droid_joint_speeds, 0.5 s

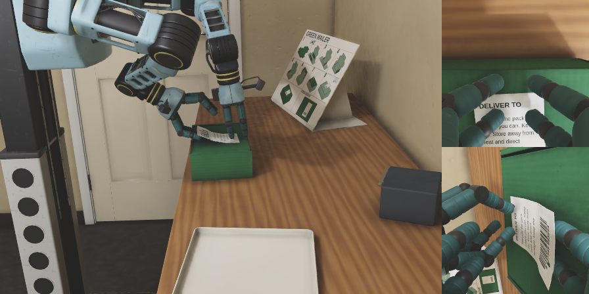R joints 76 10 -127 126 10 -104 -51, 370 -24 128, 83 2 -56, -56 -1 -83, 61, tips 19 -39 131, 19 39 131, -19 39 131, -19 -38 131. L joints 86 8 -111 86 -101 68 -6, 457 -22 100, 13 1 -99, 3 -100 0, 20, tips 18 18 132, 19 -18 131, -19 -18 131, -19 17 131. Torso joints 790. Base. Camera 460 -1335 534, -4 94 -34, 100 2 -5

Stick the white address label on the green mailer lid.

[0.02, 0.02, 0.00, -0.02, 0.00, 0.04, -0.01, 0.45, 0.000, 0.000, 0.000, 0.000, 0.000, 0.000, 0.000, 0.000, 0.000, 0.000, 0.000, 0.000, 0.00, 0.00, 0.00, 0.00, 0.00, 0.00, 0.00, 0.82, 0.000, 0.000, 0.000, 0.000, 0.000, 0.000, 0.000, 0.000, 0.000, 0.000, 0.000, 0.000, 0.000, 0.000, 0.000, 0.000]
